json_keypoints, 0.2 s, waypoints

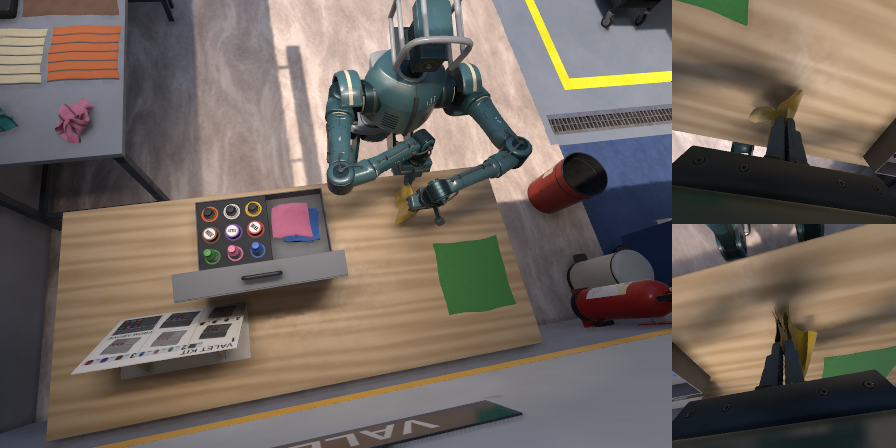R 315 0 155, 24 0 -97, -1 100 0, 5. L 425 0 158, -10 0 -99, 0 -100 0, 2. Base. Camera 797 -475 1287, -30 15 -94, 17 98 10
{"right": {"points": [286.4, -0.4, 271.9, 315.5, -12.7, 155.4, 315.3, 12.2, 155.4]}, "left": {"points": [437.2, -0.4, 277.1, 425.1, -11.6, 157.7, 425.1, 10.7, 157.7]}, "base": [0.0, 0.0, 0.000]}

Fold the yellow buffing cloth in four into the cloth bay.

{"right": {"points": [286.5, -0.9, 271.6, 315.6, -13.0, 155.2, 315.4, 10.8, 155.1]}, "left": {"points": [438.9, -0.3, 276.5, 425.7, -12.1, 157.2, 425.6, 11.7, 157.2]}, "base": [-1.2, -68.1, 0.003]}
